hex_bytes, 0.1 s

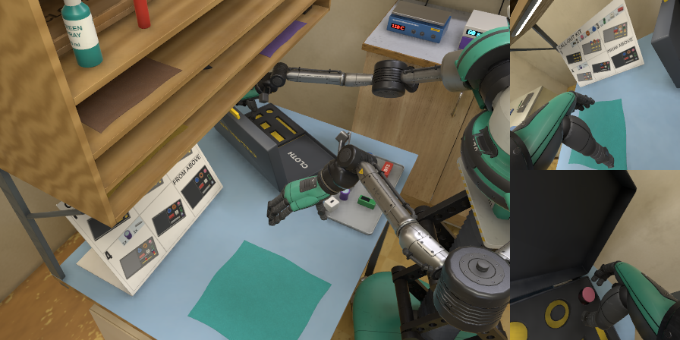R -50 978 1221, -11 99 2, -95 -11 29, 59, tips 15 8 124, 23 83 125, 6 81 125, -10 41 62, -22 39 57. L 100 825 670, 0 100 0, 100 0 -8, 96, tips 15 12 123, 21 -106 124, 4 -106 125, -13 -107 122, -28 -104 102. Base. Camera 1846, 0 71 70, 100 0 0

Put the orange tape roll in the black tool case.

85273D7CB7F782175E699800800800800800800800800800800800800800800800800800800800800800000800800800800800800800800800800800800800800800800800800
